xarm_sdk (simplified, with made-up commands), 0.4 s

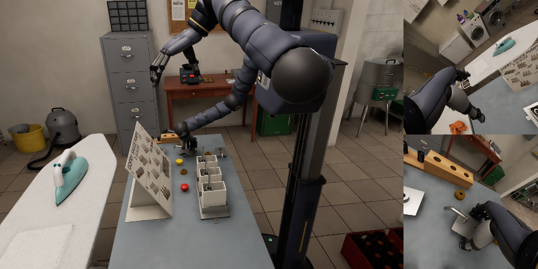R 410 -389 19, 0 0 -100, -38 -92 0, 72, tips 15 3 125, 21 90 125, 4 91 125, -12 91 122, -28 92 108. L 442 218 611, 0 0 -100, -100 0 0, 96, tips 15 12 123, 21 -106 124, 4 -106 125, -13 -107 122, -28 -104 102. Base. Camera 450 927 807, -9 -88 -46, -99 11 -2
right.set_servo_cartesian([409.8, -388.7, 18.9, -179.9, -0.2, -22.4])
right.set_gripper_position(639)
right.move_thumb(14.9, 3.4, 124.7)
right.move_index(20.7, 90.3, 125.4)
right.move_middle(4.1, 91.0, 125.5)
right.move_ring(-12.5, 91.4, 121.9)
right.move_little(-27.6, 92.4, 107.8)
left.set_servo_cartesian([441.7, 218.3, 610.7, 179.9, 0.0, -90.0])
left.set_gripper_position(850)
left.move_thumb(15.1, 12.0, 123.1)
left.move_index(21.1, -105.7, 124.2)
left.move_middle(4.0, -106.2, 125.3)
left.move_ring(-12.5, -106.9, 121.5)
left.move_little(-28.1, -104.4, 102.2)
base.move(0.0, 0.0, 0.0)

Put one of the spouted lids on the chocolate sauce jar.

right.set_servo_cartesian([409.9, -388.7, 19.1, -179.9, -0.2, -22.4])
right.set_gripper_position(349)
right.move_thumb(15.0, 13.4, 124.7)
right.move_index(21.2, 77.9, 125.5)
right.move_middle(4.2, 77.9, 125.1)
right.move_ring(-12.5, 75.5, 121.9)
right.move_little(-27.6, 78.4, 109.4)
left.set_servo_cartesian([441.7, 218.2, 610.7, 179.9, 0.0, -90.0])
base.move(0.1, 0.0, 0.0)
